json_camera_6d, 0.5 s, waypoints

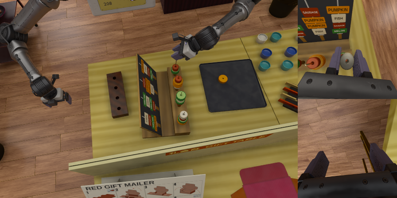R -466 16 1074, 5 41 91, 99 -16 1, 94. L 130 -216 972, -62 20 76, 19 -90 40, 29. Base. Camera 1047, -5 -41 -91
{"right": {"position": [-0.466, 0.016, 1.074], "rotation": [-0.150, -0.898, 0.414, 0.987, -0.158, 0.014], "gripper": 0.094}, "left": {"position": [0.130, -0.216, 0.972], "rotation": [-0.763, -0.391, -0.515, 0.193, -0.898, 0.395], "gripper": 0.029}, "base": [0.000, 0.000, 0.000]}

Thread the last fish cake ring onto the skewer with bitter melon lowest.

{"right": {"position": [-0.466, 0.015, 1.074], "rotation": [-0.150, -0.898, 0.414, 0.987, -0.158, 0.014], "gripper": 0.094}, "left": {"position": [0.132, -0.202, 1.004], "rotation": [-0.763, -0.392, -0.515, 0.194, -0.898, 0.395], "gripper": 0.025}, "base": [0.000, 0.000, 0.000]}
